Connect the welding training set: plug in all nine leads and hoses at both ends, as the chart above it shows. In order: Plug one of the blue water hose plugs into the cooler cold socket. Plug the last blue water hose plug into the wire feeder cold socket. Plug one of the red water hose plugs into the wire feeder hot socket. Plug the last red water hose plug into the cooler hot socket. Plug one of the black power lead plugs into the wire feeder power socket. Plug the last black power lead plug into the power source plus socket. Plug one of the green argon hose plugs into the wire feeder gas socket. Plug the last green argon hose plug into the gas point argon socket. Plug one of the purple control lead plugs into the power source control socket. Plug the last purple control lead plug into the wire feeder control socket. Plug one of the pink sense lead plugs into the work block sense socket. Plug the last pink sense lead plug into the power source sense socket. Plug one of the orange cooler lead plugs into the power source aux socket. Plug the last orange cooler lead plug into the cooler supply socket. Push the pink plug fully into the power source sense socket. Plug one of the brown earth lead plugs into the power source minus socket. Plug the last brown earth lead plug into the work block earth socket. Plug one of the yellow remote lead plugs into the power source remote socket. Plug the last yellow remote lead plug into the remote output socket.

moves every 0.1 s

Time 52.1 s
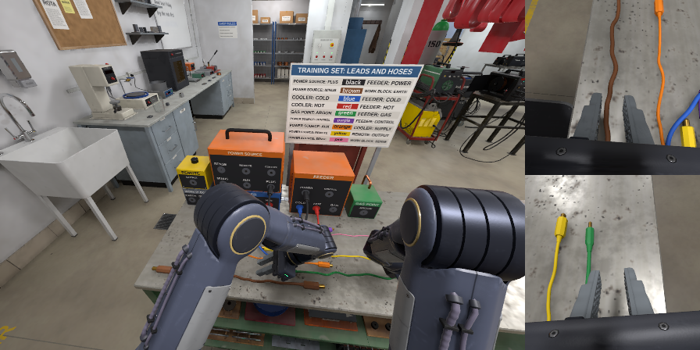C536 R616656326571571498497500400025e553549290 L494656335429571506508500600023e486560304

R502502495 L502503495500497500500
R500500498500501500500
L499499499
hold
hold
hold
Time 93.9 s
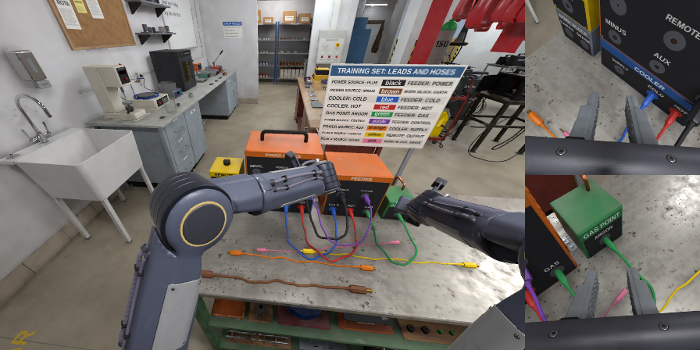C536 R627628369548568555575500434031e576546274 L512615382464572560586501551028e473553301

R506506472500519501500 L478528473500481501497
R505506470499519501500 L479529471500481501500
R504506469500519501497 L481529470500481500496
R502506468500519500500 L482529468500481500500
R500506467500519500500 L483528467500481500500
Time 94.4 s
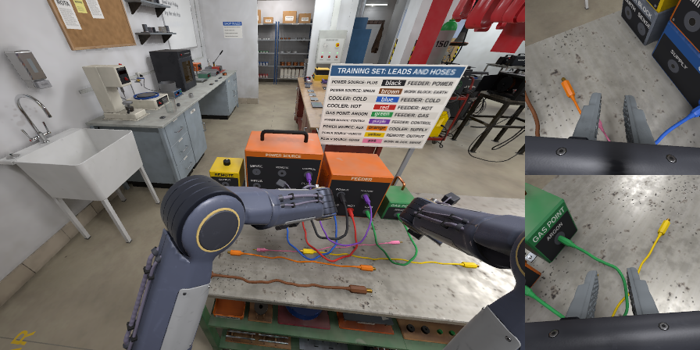C536 R631632353565569533546500411031e572545273 L501633365444571542561501579024e477554300

R498506467499518501500 L485527467500481500500
R496506467499518501500 L487528466500481500500
R495506466500519501500 L489529465500481500500
R494507465500519501500 L490528465500481500497e510509506
R492506467500518501500 L492527467500482500500
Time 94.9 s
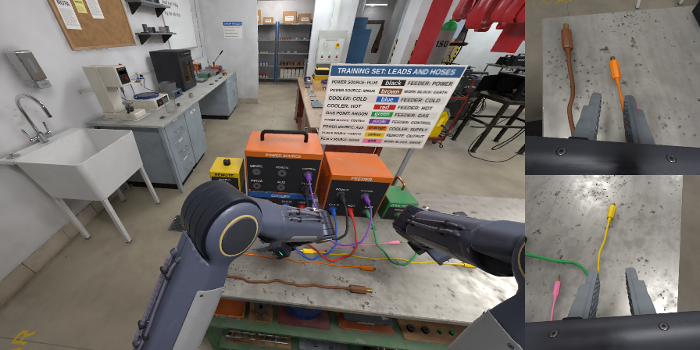C536 R629636337571570513517501401028e571544272 L495646350433571524534500594024e483557301

R491505468499517501500 L494526472500483500500
R491504474499514501500 L497522486500486500500
R493503481500510500500 L499518503500489500500
R495502488500507500500 L501513523500493499500
R498501493 L502509537500497499500
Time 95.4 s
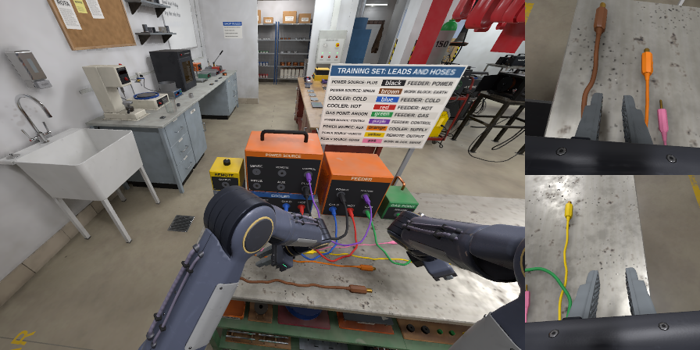C536 R626639324570571494491500400028e570544271 L494659345429570505508500600021e488565307

L503505541
R499499498 L502503537500500500500
L502502527
L500501517
L500500508
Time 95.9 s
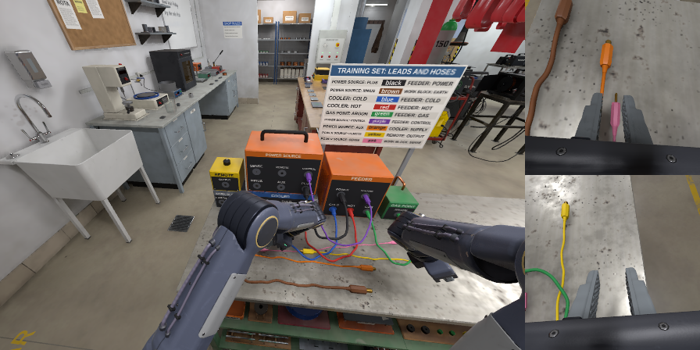C536 R626639323570571493490500400028e570544271 L495661362429571504506501600021e491574315

hold
hold
hold
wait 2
L500500500
hold
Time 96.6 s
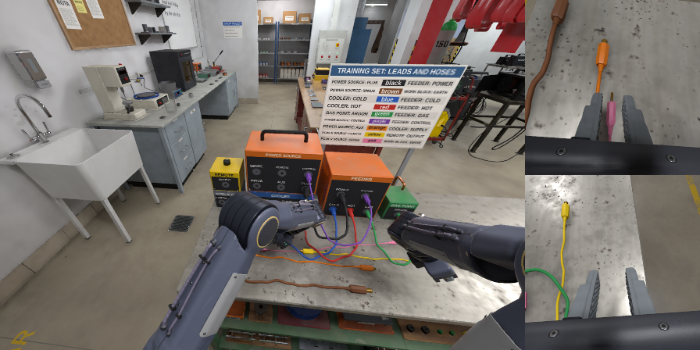C536 R626639323570571493490500400028e570544271 L496661363429571505507500600021e491574315

hold
L499499499
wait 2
L499502499
L498506499500499500500
L498511499e500507506
L498514500501499500500e501509507
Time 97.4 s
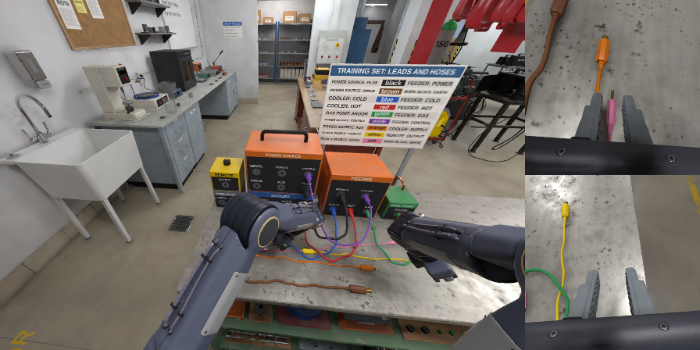C536 R626639323570571493490500400028e570544271 L496664363429571504506500600021e491576316

L498516500
L499515499
L499515499
L499513499
L499510499
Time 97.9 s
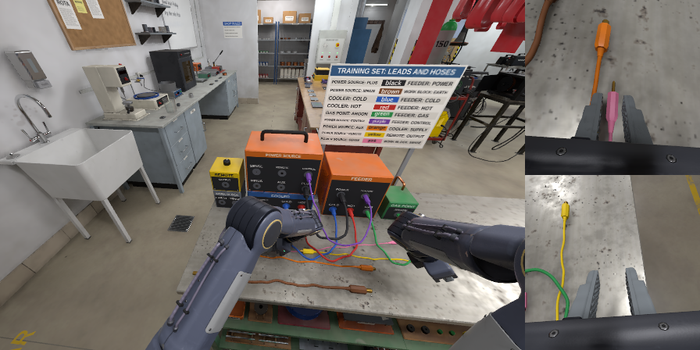C536 R626639323570571493490500400028e570544271 L495672363429570504505500600021e493581318

L499506499
L499503500
hold
hold
L499499499500499500479
hold
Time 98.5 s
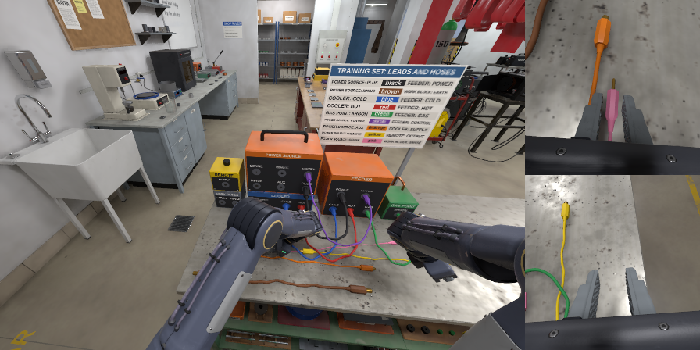C536 R626639323570571493490500400028e570544271 L495674363429570504505500600021e494582319

hold
hold
hold
hold
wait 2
L499494497
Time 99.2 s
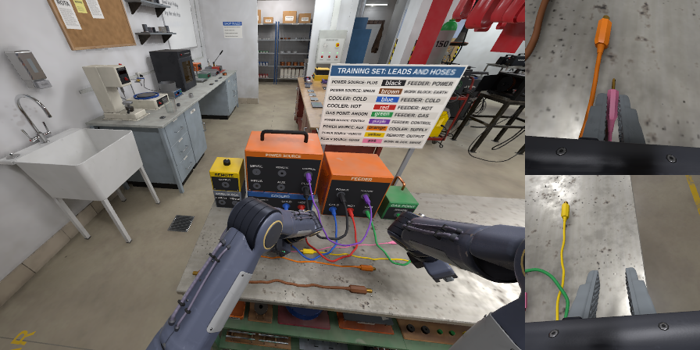C536 R626639323570571493490500400028e570544271 L495674363429570503504500600012e494582319

L498488493
L496482486500501499500
R498499500 L494479479
R497499501500499500500 L491478470500500498500
R495499502500498500500 L486480465500500498500
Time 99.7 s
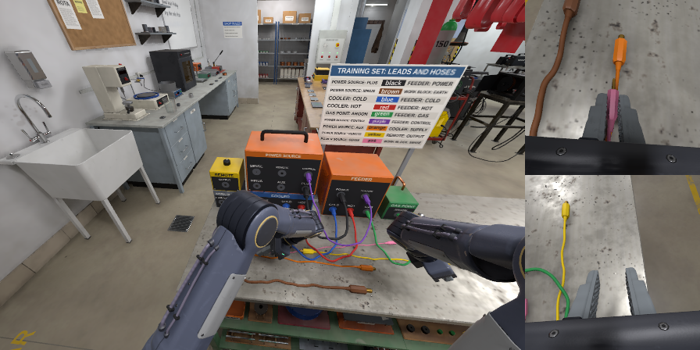C536 R625639323570571494491500400028e570544271 L493665355430572504505500600012e490571313

R487499503500498500500 L477485466499500497500e476470485
R477499505500498500497 L469491471499500497500e471473488
R464499508500497500497 L459495479499500496500
R456499508500497500500 L453496487500500496500
R451499508500497499500 L448497493500500496500
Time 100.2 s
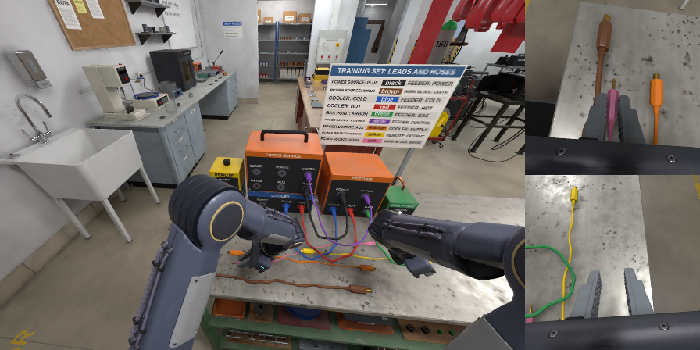C536 R614639326570571496495500400025e567543272 L479660342434575504506500600012e475557306

R447500509500497500500 L446498496499501496500
R446500509500497500500 L446499497499501496500
R447500508500497500500 L447498497500501496500
R447500508 L447498497500500496500
R446500509500498501500 L446498496500500496500
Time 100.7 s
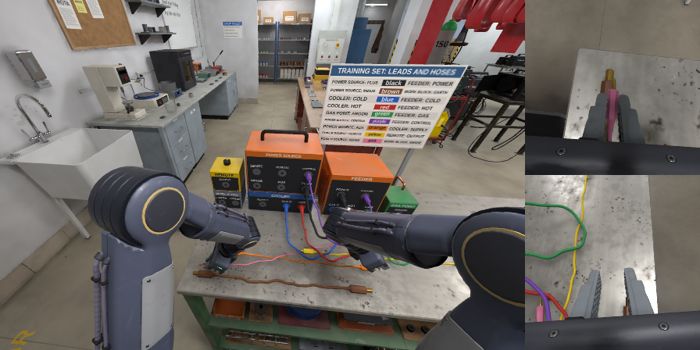C536 R587639331571570500501500400025e557543277 L451660341440580504508500600012e455549301

R446500509500497500500 L446498497500501497500e461493487
R447500509500497500497 L447497497500501497500e462494485
R447499509500497500500 L447497497500501496500e467495484
R446499509500497501500 L446497496500501496500e470495482
R448500508500497501500 L448497496500501496500
